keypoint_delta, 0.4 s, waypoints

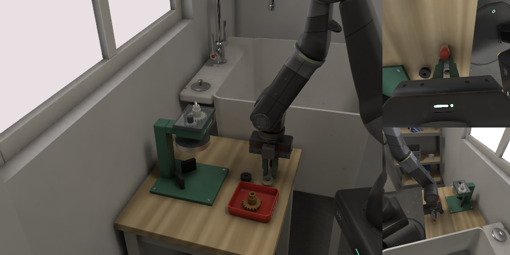R 174 741 930, 0 100 0, 93 0 -36, 13. Camera 761, -4 53 85, 100 7 0

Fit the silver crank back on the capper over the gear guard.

R455363514510500495487500504
